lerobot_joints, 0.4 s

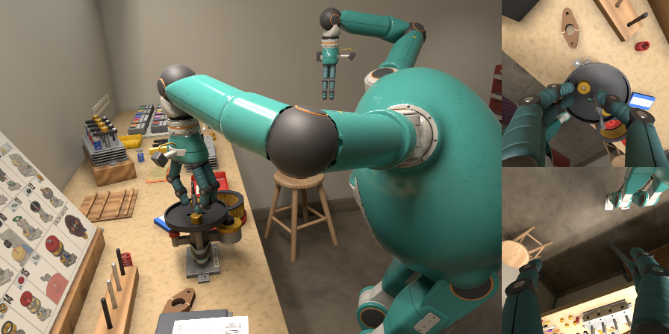R joints 103 135 -53 132 128 -101 -60, 248 -401 1081, 0 0 -100, 0 100 0, 126, tips 0 -75 146, 12 74 147, -12 74 147. L joints 105 95 -66 108 -73 97 17, 450 355 1017, 0 0 -100, 93 -37 1, 32, tips 0 25 145, 12 -24 146, -12 -25 147. Torso joints 416. Base. Camera 125 1020 1374, 27 -89 -37, -96 -26 -6
{"right_j1.pos": 103.2, "right_j2.pos": 134.6, "right_j3.pos": -53.2, "right_j4.pos": 131.7, "right_j5.pos": 127.9, "right_j6.pos": -101.5, "right_j7.pos": -60.3, "right_grip.pos": 100, "right_thumb_x.pos": 0.0, "right_thumb_y.pos": -74.9, "right_thumb_z.pos": 145.6, "right_index_x.pos": 11.5, "right_index_y.pos": 73.6, "right_index_z.pos": 146.7, "right_middle_x.pos": -11.5, "right_middle_y.pos": 73.6, "right_middle_z.pos": 146.7, "left_j1.pos": 105.4, "left_j2.pos": 95.2, "left_j3.pos": -66.5, "left_j4.pos": 107.8, "left_j5.pos": -72.8, "left_j6.pos": 97.0, "left_j7.pos": 17.5, "left_grip.pos": 26, "left_thumb_x.pos": 0.0, "left_thumb_y.pos": 25.1, "left_thumb_z.pos": 145.5, "left_index_x.pos": 11.5, "left_index_y.pos": -24.1, "left_index_z.pos": 146.4, "left_middle_x.pos": -11.5, "left_middle_y.pos": -24.7, "left_middle_z.pos": 146.6, "t1.pos": 415.7, "forward.pos": 0.0, "left.pos": 0.0, "turn_left.pos": 0.0}

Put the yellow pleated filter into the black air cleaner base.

{"right_j1.pos": 103.2, "right_j2.pos": 134.7, "right_j3.pos": -53.2, "right_j4.pos": 131.7, "right_j5.pos": 127.9, "right_j6.pos": -101.5, "right_j7.pos": -60.3, "right_grip.pos": 100, "right_thumb_x.pos": 0.0, "right_thumb_y.pos": -74.9, "right_thumb_z.pos": 145.6, "right_index_x.pos": 11.5, "right_index_y.pos": 73.6, "right_index_z.pos": 146.8, "right_middle_x.pos": -11.5, "right_middle_y.pos": 73.6, "right_middle_z.pos": 146.8, "left_j1.pos": 106.1, "left_j2.pos": 95.0, "left_j3.pos": -66.0, "left_j4.pos": 107.2, "left_j5.pos": -72.4, "left_j6.pos": 98.1, "left_j7.pos": 17.6, "left_grip.pos": 26, "left_thumb_x.pos": 0.0, "left_thumb_y.pos": 27.1, "left_thumb_z.pos": 145.5, "left_index_x.pos": 11.5, "left_index_y.pos": -26.0, "left_index_z.pos": 146.4, "left_middle_x.pos": -11.5, "left_middle_y.pos": -26.3, "left_middle_z.pos": 146.7, "t1.pos": 415.7, "forward.pos": 0.2, "left.pos": 0.0, "turn_left.pos": 0.0}
